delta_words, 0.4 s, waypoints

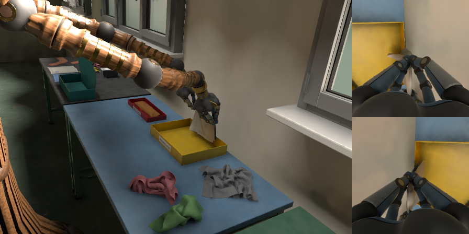R 243 636 1432, 43 87 24, -88 35 32, 2, tips 0 -7 183, 8 3 183, 0 15 181, -13 -2 181. L 147 623 1607, 42 88 23, 21 -35 91, 2, tips 0 8 181, 9 -3 183, -1 -13 180, -13 1 179. Base. Camera 808, 2 40 92, 100 -6 0

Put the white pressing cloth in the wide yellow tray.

R right 4 down 36 away 3 tipaway 4 tipright 8 close 2t500514493i481497490m500484491r515501492 L right 3 down 38 away 3 tipaway 4 tipright 8 close 2t500488493i481503490m501516491r513499493 B500500500
